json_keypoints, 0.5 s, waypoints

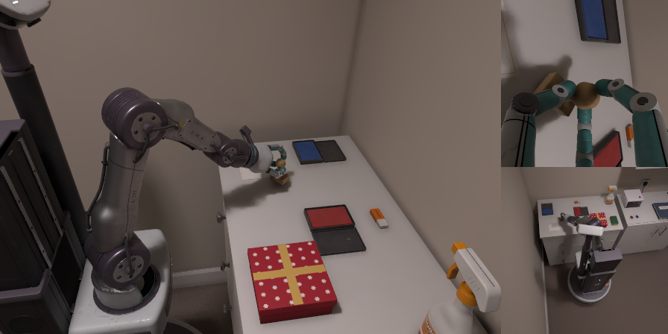R 452 247 872, 70 44 -56, 70 -59 42, 21, tips 0 -16 123, 16 9 123, -15 9 123. Camera 251 -542 1456, 12 80 -59, 99 -15 0
{"arm": {"points": [368.0, 194.4, 938.6, 438.1, 259.2, 863.0, 466.8, 235.1, 880.2], "thumb": [0.0, -16.4, 123.1], "index": [16.0, 9.2, 122.9], "middle": [-14.8, 8.5, 122.9]}}

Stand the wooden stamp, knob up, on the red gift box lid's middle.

{"arm": {"points": [364.9, 188.8, 972.7, 442.4, 249.5, 902.9, 460.3, 233.8, 914.0], "thumb": [0.0, -7.8, 119.8], "index": [6.1, 2.9, 118.5], "middle": [-5.3, 2.8, 118.4]}}
